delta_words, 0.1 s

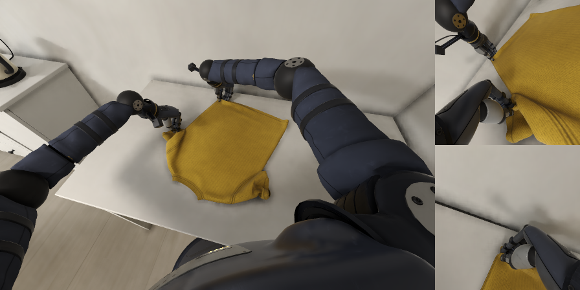R 16 517 656, 0 100 0, 57 0 82, 0, tips 15 39 125, 22 53 126, 2 52 126, -12 47 122, -28 49 109. L -176 518 451, 0 100 0, -70 0 -71, 0, tips 14 -41 125, 22 -52 126, 5 -52 126, -12 -47 121, -27 -48 110. Base. Head -22 54. Camera 534, 0 81 58, 100 0 0

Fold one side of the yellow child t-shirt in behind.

R down 2 tipaway 0t506544474i496474487m503487493r500500500l500500500 L left 4 up 2 away 2 tipnear 1 cw 2 tipright 1t507457475i496524488m500512493r500499501l500500500 B500500500 E501500
